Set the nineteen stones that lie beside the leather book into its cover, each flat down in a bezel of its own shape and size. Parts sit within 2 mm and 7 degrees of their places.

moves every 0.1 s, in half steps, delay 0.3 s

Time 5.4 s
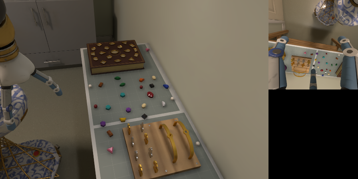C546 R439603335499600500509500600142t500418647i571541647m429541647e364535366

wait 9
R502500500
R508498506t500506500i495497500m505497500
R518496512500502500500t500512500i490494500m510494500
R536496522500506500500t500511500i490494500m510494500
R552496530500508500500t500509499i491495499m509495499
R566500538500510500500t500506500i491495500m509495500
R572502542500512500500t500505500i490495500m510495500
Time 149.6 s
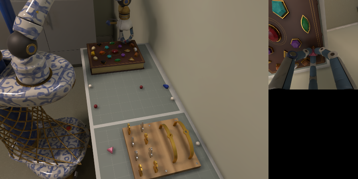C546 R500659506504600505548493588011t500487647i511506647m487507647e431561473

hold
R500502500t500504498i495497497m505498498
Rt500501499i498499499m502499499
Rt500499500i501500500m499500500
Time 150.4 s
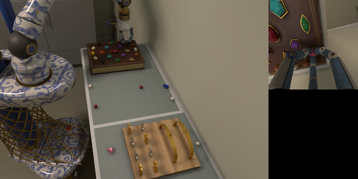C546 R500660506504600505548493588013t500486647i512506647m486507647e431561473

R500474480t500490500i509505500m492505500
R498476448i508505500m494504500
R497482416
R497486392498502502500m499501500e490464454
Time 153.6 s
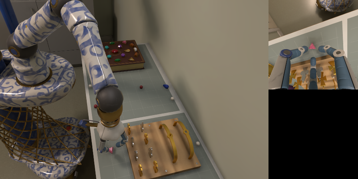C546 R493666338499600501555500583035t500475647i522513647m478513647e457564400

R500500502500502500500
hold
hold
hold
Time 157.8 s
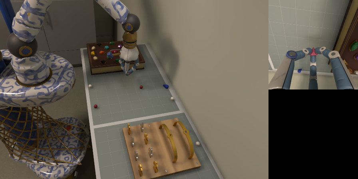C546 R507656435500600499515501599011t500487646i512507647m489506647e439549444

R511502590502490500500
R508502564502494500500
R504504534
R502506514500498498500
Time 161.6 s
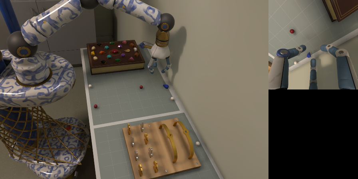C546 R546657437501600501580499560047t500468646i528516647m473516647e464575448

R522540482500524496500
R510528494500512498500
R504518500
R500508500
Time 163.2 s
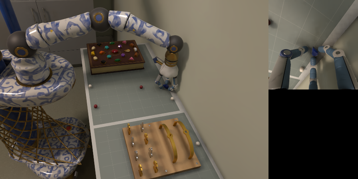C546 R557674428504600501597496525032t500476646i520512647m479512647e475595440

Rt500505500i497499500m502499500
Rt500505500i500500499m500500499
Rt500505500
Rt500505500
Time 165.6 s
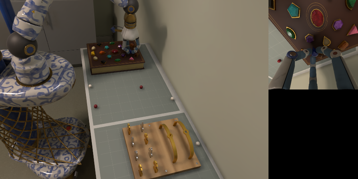C546 R507655476503600503564496577016t500489646i516508646m484508646e434555462

R498510506
hold
hold
hold
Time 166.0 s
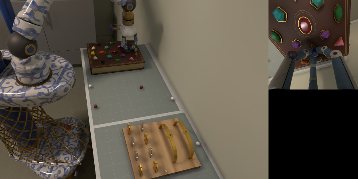C546 R505657485503600503555496583016t500489646i516508646m484509646e433557465

hold
R500502498
R500504498
R500506498t500502499
R500506498
R500506500
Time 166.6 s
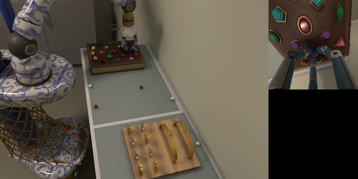C546 R505658485503600504556495583016t500489646i516508646m484509646e433557465

R500506500
R500506500
hold
R500502500
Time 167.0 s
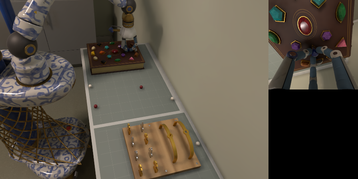C546 R505659485503600504556495583016t500489646i516508646m484509646e434557466

R500502500
hold
hold
Rt500501500i496499499m504499499
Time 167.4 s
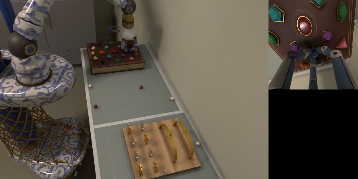C546 R505660485503600504556495583016t500488646i516508646m484509646e434557466

R500502500t500499500i499500500m501500500
Ri501500500m499500500
R500500500t500498500i502501500m499501500
R500496500t500498500m498501500
R500490500t500497500i502502500m498502500
R498472498500496500500t500488501i507505500m493505500
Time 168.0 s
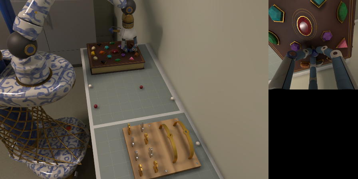C546 R505660485503600504556495583018t500488646i517509647m483509647e434558466

R496454496498492502500t500483501i511507500m488507500e484486492
R484438490498482502500t500480501i514509500m485509500e474476484
R470434484496472502500t500481500i516510500m484510500
R452446474496466502500t500484500i513508500m486508500
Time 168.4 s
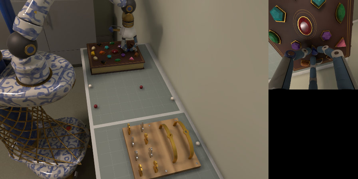C546 R505658485503600504555495584026t500483646i520511647m480511647e433556465

R440466468494466502500i508504500m492505500
R440486466494472502500i503502500m497501500
R448498472496480504500
R464502482
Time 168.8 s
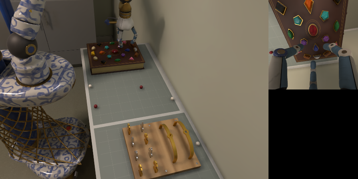C546 R499645481501600502539498592068t500459647i537521647m463522647e426549459

R480504490498496502500
hold
R498502498
hold
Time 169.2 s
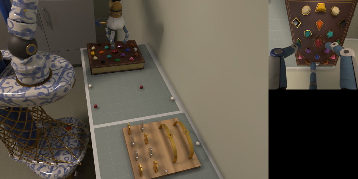C546 R488643476500600500524500597076t500454647i539523647m460523647e419544452

hold
hold
hold
hold
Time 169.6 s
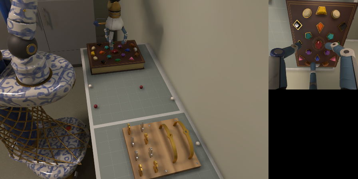C546 R487644475499600499523501597076t500454647i539523647m460523647e419543452

hold
hold
hold
hold
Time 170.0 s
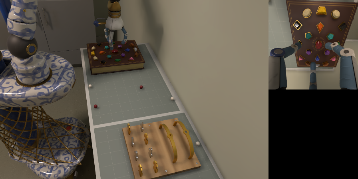C546 R487644475499600499524501597076t500454647i539523647m460523647e419543452

hold
hold
hold
hold
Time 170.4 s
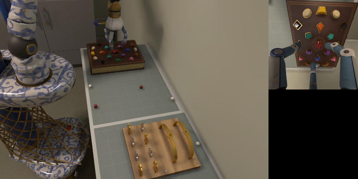C546 R487644475499600499524501597076t500454647i539523647m460523647e419543452

done
